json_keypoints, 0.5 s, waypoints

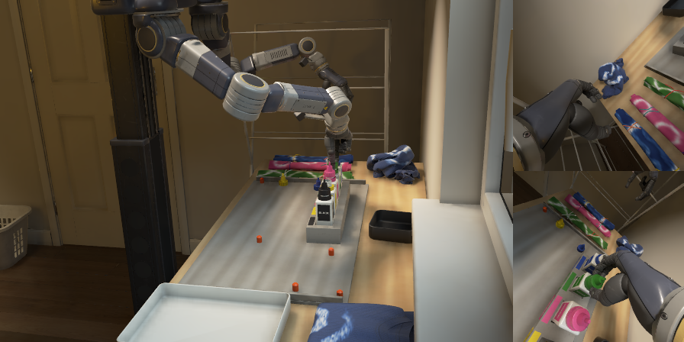R 494 12 148, 0 -1 -100, -3 100 -1, 22, tips 15 29 124, 24 66 125, 6 65 125, -10 40 59, -21 40 54. L 463 458 228, 0 0 -100, -97 26 0, 60, tips 15 -9 124, 24 -84 125, 7 -84 125, -10 -40 66, -22 -39 60. Base. Camera 652 -1601 674, -22 92 -32, 97 22 -5
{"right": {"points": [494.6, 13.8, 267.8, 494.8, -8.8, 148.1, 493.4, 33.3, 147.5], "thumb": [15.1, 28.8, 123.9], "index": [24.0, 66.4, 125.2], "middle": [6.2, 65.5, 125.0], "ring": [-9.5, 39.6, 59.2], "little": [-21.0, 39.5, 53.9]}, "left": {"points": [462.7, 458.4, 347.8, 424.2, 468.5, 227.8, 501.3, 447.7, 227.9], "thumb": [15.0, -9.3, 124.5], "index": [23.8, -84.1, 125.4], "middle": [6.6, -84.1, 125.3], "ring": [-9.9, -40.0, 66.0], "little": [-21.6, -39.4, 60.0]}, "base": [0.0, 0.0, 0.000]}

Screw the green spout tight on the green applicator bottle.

{"right": {"points": [493.7, 14.4, 266.7, 483.7, 2.8, 146.9, 500.7, 23.5, 146.5], "thumb": [18.1, 58.8, 111.9], "index": [22.0, 51.4, 120.2], "middle": [5.4, 50.5, 118.0], "ring": [-10.4, 41.3, 56.5], "little": [-21.2, 41.0, 51.6]}, "left": {"points": [463.3, 459.5, 347.2, 424.7, 469.6, 227.1, 502.0, 448.8, 227.2], "thumb": [15.2, -9.0, 124.5], "index": [23.8, -84.3, 125.4], "middle": [6.8, -84.2, 125.4], "ring": [-10.0, -40.0, 66.0], "little": [-21.4, -39.4, 60.1]}}
